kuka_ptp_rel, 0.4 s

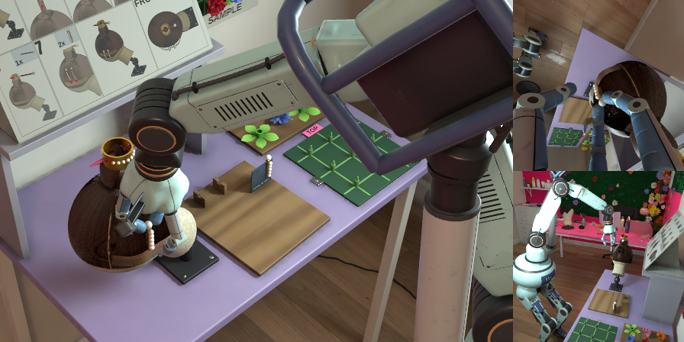R joints -42 14 98 -20 53 47, 399 304 274, 21 -2 -98, 98 8 21, 33, tips 0 -45 147, 13 8 148, -12 7 148. Torso joints 206. Base. Camera -351 687 1158, 58 -45 -68, -57 -82 5

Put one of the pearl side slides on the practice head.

PTP_REL {A1 0.41, A2 1.25, A3 -0.78, A4 0.21, A5 -0.05, A6 -0.32}
GRIP(31.7)
